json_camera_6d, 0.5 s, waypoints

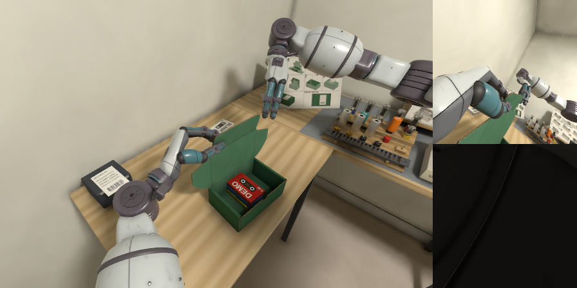R 193 -125 726, -6 89 46, -32 41 -85, 109, tips 21 -7 153, 30 123 155, 5 122 155. L 2 -5 579, 89 -10 45, 27 91 -32, 0, tips 25 -48 153, 30 -70 155, 6 -62 153. Base. Camera 615, 0 -77 -64
{"right": {"position": [0.193, -0.125, 0.726], "rotation": [0.945, 0.202, -0.258, -0.321, 0.414, -0.852], "gripper": 0.109, "thumb": [0.021, -0.007, 0.153], "index": [0.030, 0.123, 0.155], "middle": [0.005, 0.122, 0.155]}, "left": {"position": [0.002, -0.005, 0.579], "rotation": [0.372, -0.403, -0.836, 0.267, 0.909, -0.319], "gripper": 0.000, "thumb": [0.025, -0.048, 0.153], "index": [0.030, -0.070, 0.155], "middle": [0.006, -0.062, 0.153]}, "base": [0.000, 0.000, 0.000]}

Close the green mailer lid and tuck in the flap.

{"right": {"position": [0.192, -0.126, 0.727], "rotation": [0.945, 0.201, -0.258, -0.321, 0.414, -0.852], "gripper": 0.109, "thumb": [0.022, -0.007, 0.153], "index": [0.030, 0.122, 0.155], "middle": [0.005, 0.122, 0.155]}, "left": {"position": [0.009, 0.009, 0.582], "rotation": [0.543, -0.128, -0.830, 0.125, 0.990, -0.071], "gripper": 0.000, "thumb": [0.021, -0.063, 0.147], "index": [0.029, -0.055, 0.149], "middle": [0.006, -0.062, 0.153]}, "base": [0.000, 0.000, 0.000]}
